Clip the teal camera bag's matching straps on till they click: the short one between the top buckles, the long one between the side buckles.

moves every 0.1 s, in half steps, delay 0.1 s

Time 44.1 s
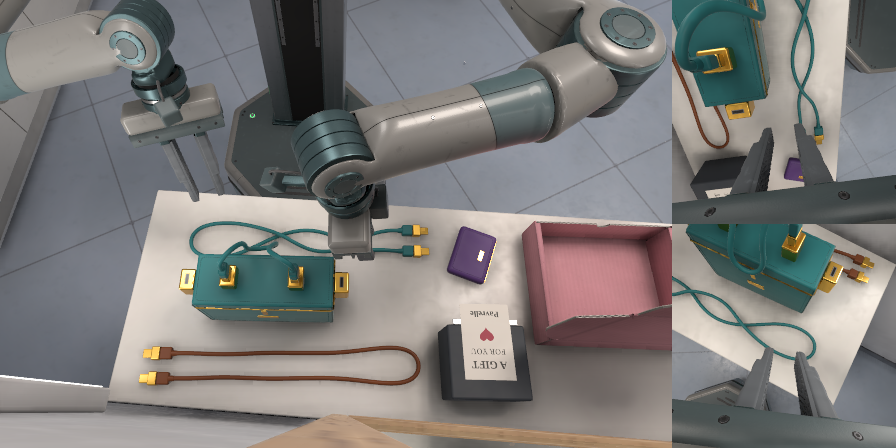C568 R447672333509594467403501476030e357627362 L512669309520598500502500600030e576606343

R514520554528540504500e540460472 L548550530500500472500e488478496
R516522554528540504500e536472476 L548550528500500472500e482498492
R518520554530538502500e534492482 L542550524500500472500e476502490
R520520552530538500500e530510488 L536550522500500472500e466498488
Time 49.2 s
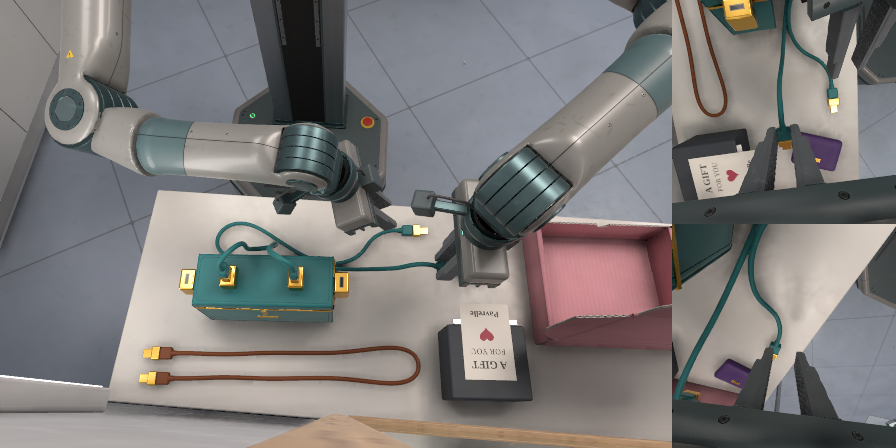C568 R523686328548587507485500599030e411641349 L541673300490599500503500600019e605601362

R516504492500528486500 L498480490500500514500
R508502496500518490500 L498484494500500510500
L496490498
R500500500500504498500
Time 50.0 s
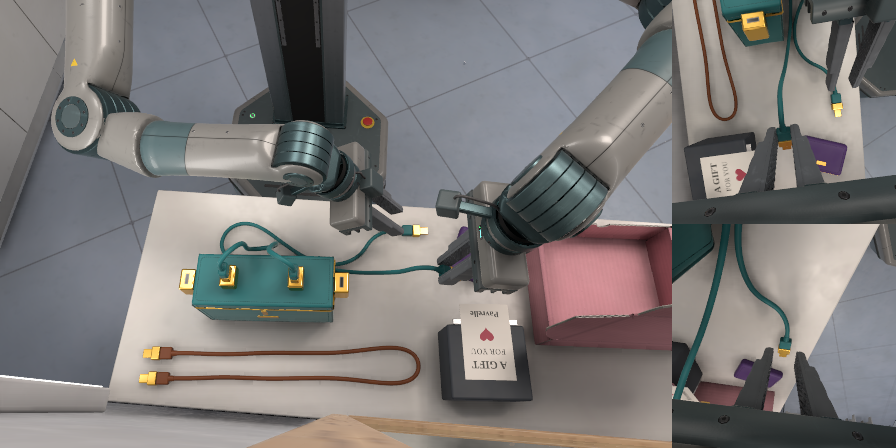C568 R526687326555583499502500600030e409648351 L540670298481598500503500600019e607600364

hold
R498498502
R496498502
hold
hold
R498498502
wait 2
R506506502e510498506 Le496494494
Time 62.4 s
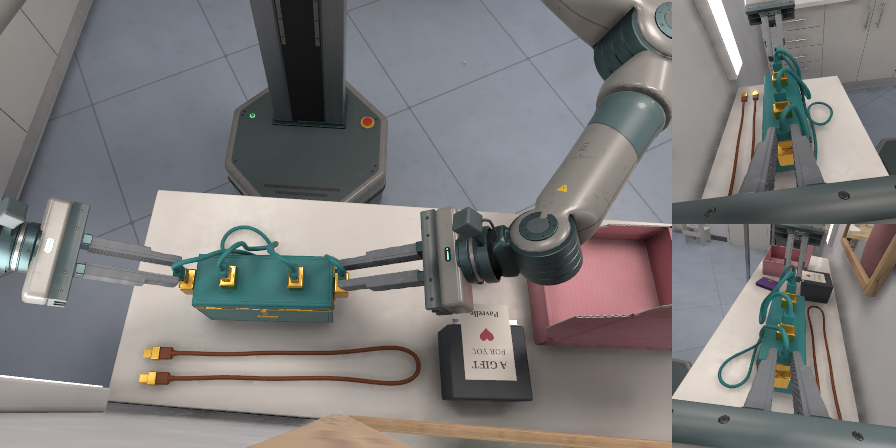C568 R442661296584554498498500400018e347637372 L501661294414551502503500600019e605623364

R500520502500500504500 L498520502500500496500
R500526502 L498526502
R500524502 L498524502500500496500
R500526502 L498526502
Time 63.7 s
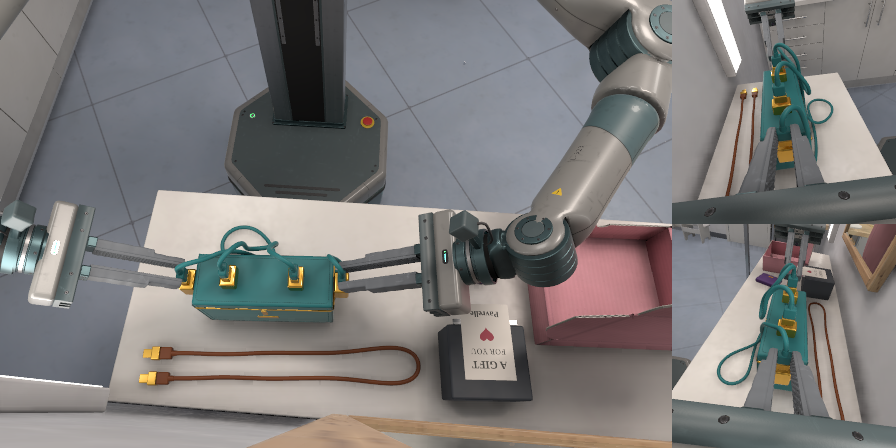C568 R442664296583555498498499400018e348638372 L501664294414552502502500600019e604625364

R498500502500500500500 L498498502
R498492502500500498500 L500492502500500500500
R498490502 L500490502
R498490502500500500500
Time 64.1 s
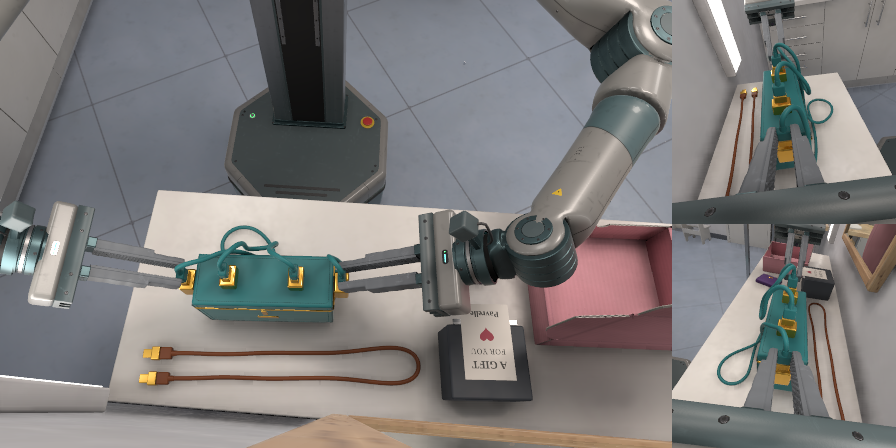C568 R442664296584555498498500400018e347638373 L501664294414552502503500600019e605625364

R500494502 L498494502
R500502504500500502500 L498502504500500498500
R502508504500500502500 L500508504
R500508504500500502500 L498508504500500498500
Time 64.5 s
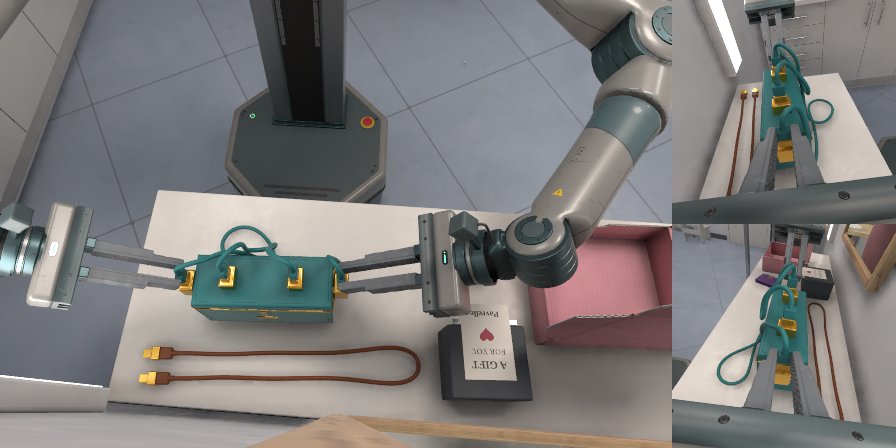C568 R442664295583555498498500400018e347638372 L501664294415552502503500600019e605624364

L498508502
hold
hold
R500504502 L500504502
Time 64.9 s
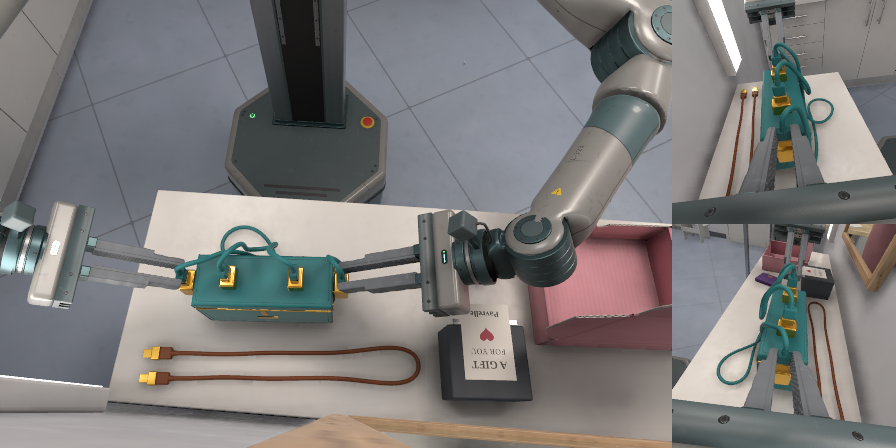C568 R442664295583555498497499400018e347638372 L501664294415552502502500600019e605625364

R500500502500498498517 L500500502500500500517
R500498502 L500498502500500502500
R498494502500500498500 L502494504
R488482504 L512484504
R476474504 L524474504
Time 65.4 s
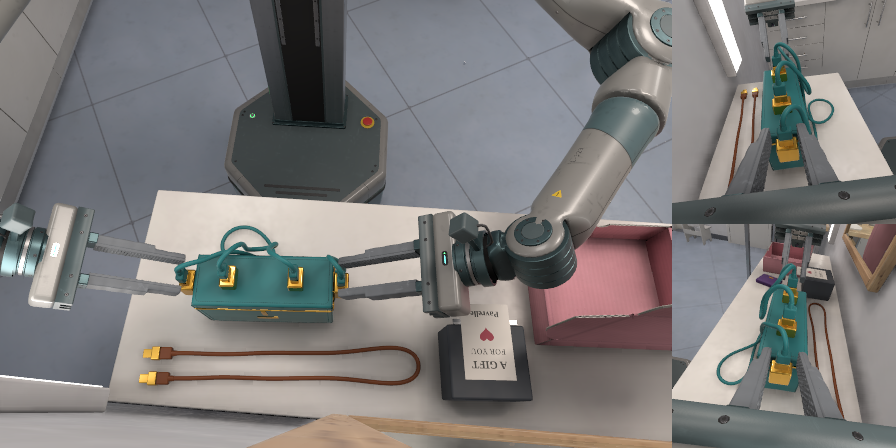C568 R442664295584554498498500400035e348638372 L501664294414551502502500600036e605625365

R460462504 L538462504
R452452506500500500521 L548452504500500500521
R454440514 L548442512
R464430524500500500539 L540432524500500500540
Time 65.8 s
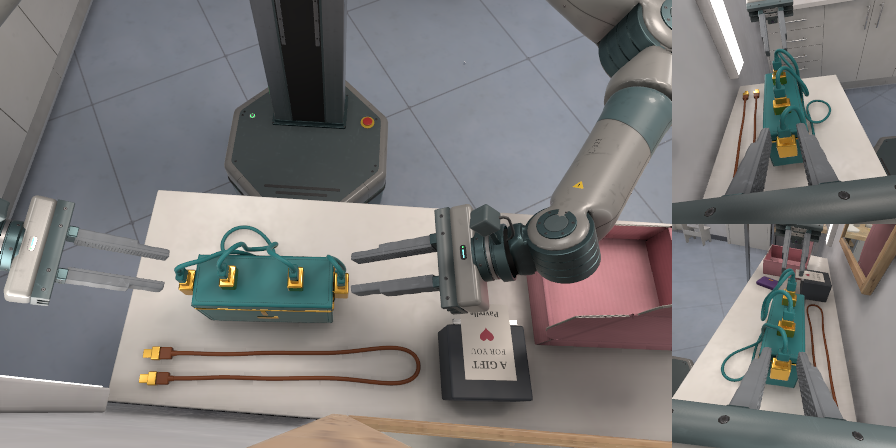C568 R437659296584554498498499400047e345635374 L507659294414551502502500600037e608623367

R474424536 L530424536500500500529e528462524
R482420544500500500529 L522422544500502500537e528460526
R486418546 L518420546
R488420546500498500514 L516422546500502500514
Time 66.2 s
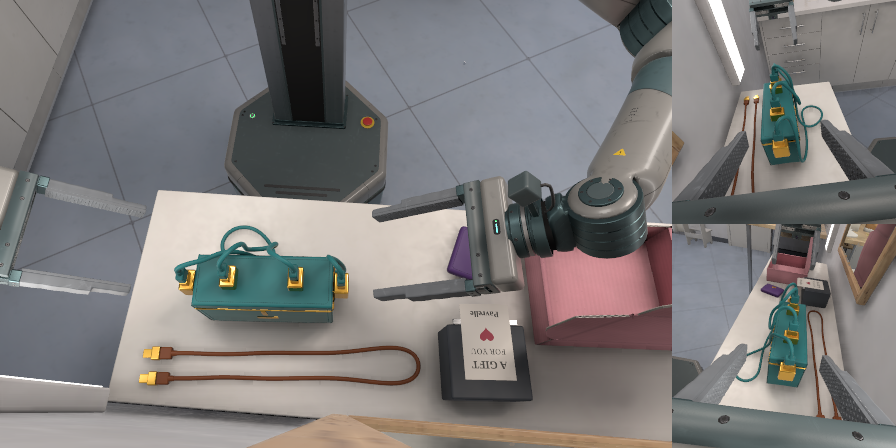C568 R432646301584555497497499400114e339629377 L513647299414551502502500600114e613616372

R488432538 L514432540
R492448532 L512446530
R494468520 L506468520
R498484510 L502484510
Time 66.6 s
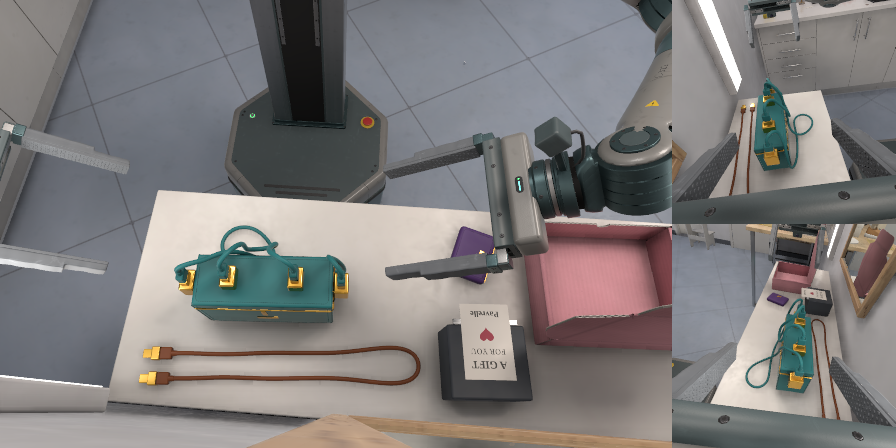C568 R430634307584555498498499400128e335624380 L516635305414551502503500600128e618611376

hold
hold
hold
hold
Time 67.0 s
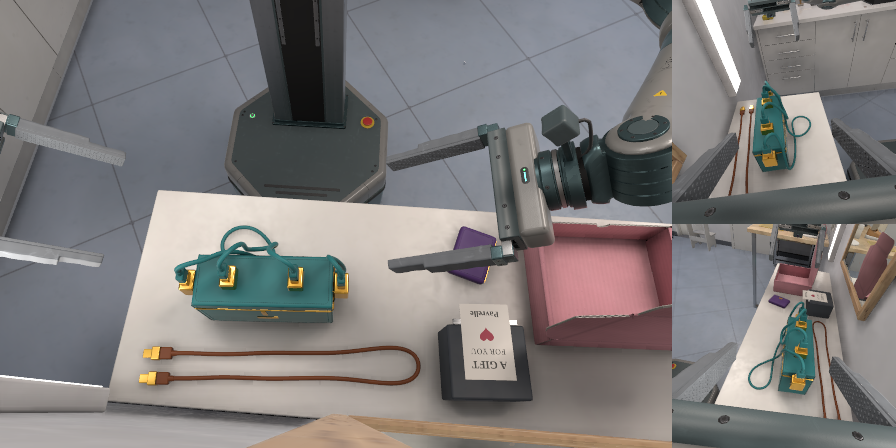C568 R430633308584555498498499400128e334624380 L516633306414551503503500600128e618611377

hold
hold
hold
hold
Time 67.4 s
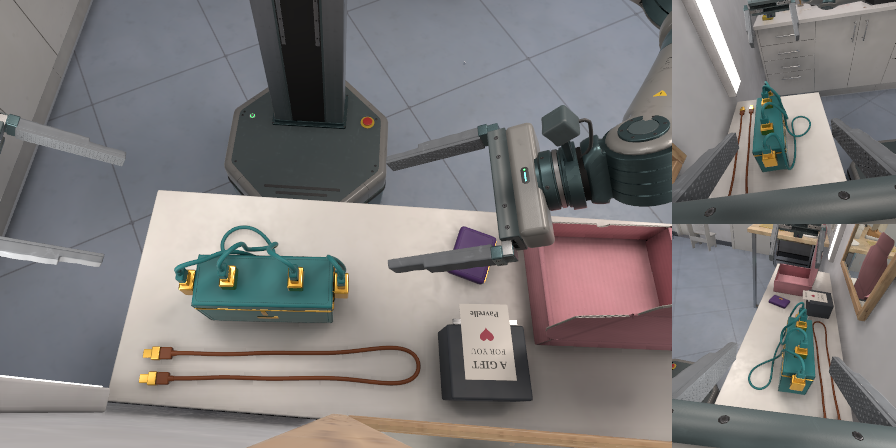C568 R430633308584555498498499400128e334624380 L516633306414551503503500600128e618611377

hold
hold
hold
hold
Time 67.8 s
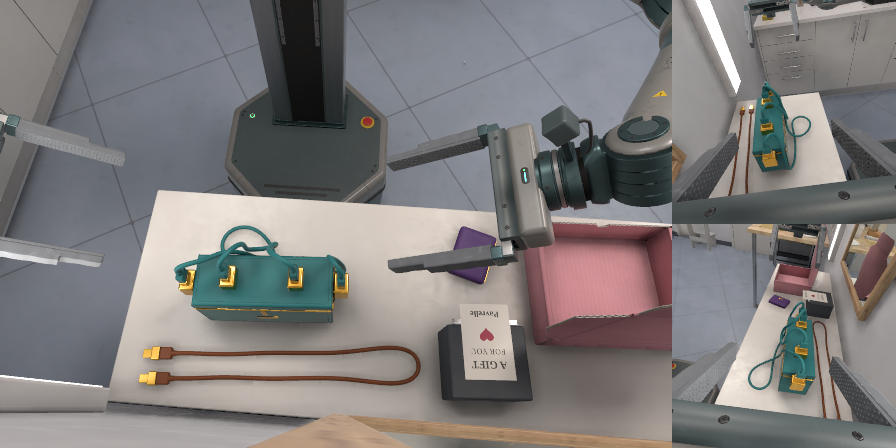C568 R430633308584555498498499400128e334624380 L516633306414551503503500600128e618611377

done
